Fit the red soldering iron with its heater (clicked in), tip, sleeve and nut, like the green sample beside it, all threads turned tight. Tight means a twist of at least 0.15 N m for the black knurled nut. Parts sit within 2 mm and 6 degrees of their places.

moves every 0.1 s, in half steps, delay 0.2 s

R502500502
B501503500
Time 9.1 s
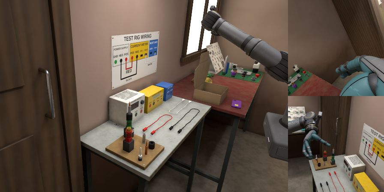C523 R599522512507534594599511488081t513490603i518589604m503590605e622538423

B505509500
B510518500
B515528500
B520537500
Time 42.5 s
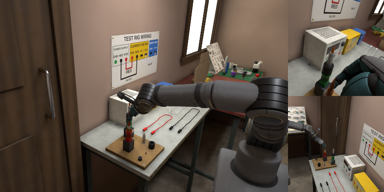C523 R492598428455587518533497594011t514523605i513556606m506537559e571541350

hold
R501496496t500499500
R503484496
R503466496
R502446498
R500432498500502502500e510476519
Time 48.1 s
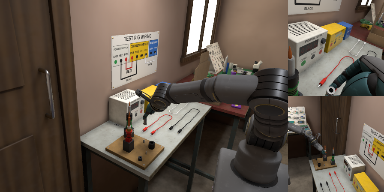C523 R508599441455586522543500590004t513527605i513549605m506537559e573537352

R455418460500490500500
R442442447502492500500
R438460444500492500500
R447478452500494500500
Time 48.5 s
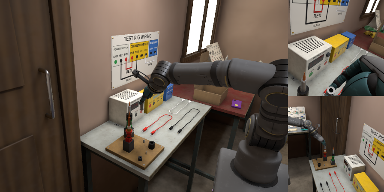C523 R502582436453587519537500593004t513527605i513549605m506537559e579533354

R459490463500494500500
R478508479
R490518488
R499518496500498500500
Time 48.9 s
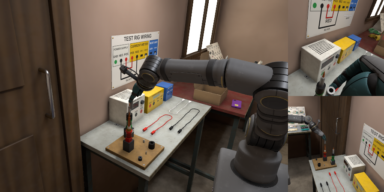C523 R493578429453587517534500594004t513527605i513549605m506537559e576534354

hold
hold
hold
R501508496498500502500
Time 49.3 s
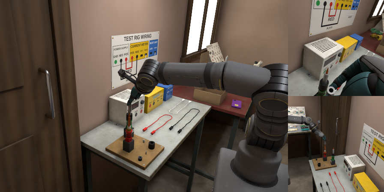C523 R492580428453587516533500594004t513527605i513549605m506537559e575535353

R501518496495500503500
R500528498
R502532498
R502534498
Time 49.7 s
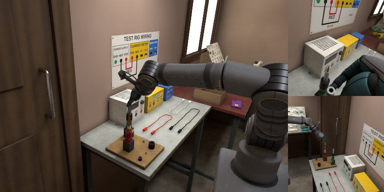C523 R492582428452586515533502594004t513527605i513549605m506537559e575535354

R503534496
R502534498
R501534496
R502534498
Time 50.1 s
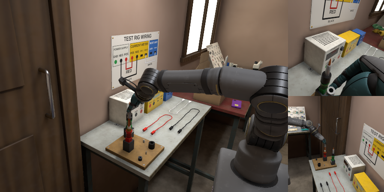C523 R492588428452586515533502594004t513527605i513549605m506537559e574536353

R503532496
R503530496
R500526498
R500516498
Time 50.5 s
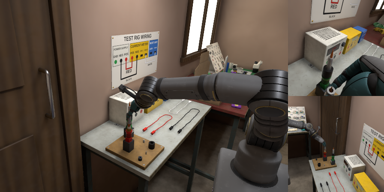C523 R492595428452586515533502594004t513527605i513549605m506537559e572538352

hold
R503500496
hold
hold
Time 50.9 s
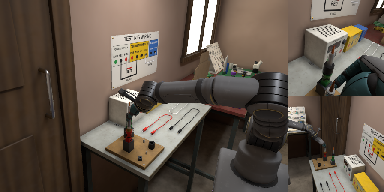C523 R492597428452586515533502594004t513527605i513549605m506537559e571539351

Rt501504498i500498499m500500499
Rt501500500i500504501m500499503
Rt500488502i500514502m499502519
Rt499474502i502528501m498517538
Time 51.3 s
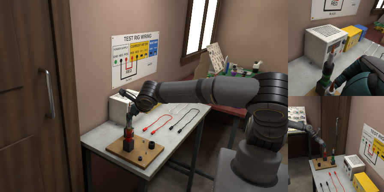C523 R492597428452586515533502594004t513527604i513550605m506537559e572539351

Rt500468499i506532499m497545541
Ri506524497m501550526
Rt500484497i505514497
Rm502517500
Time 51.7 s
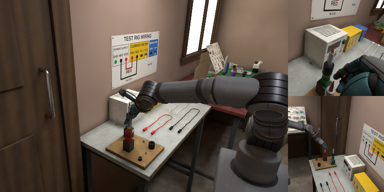C523 R492597428452586515533502594059t513501606i517581607m503563603e572539351

hold
hold
R501486496t500507501i500497501m500497500
R501470496t500513501i500491501m500491500
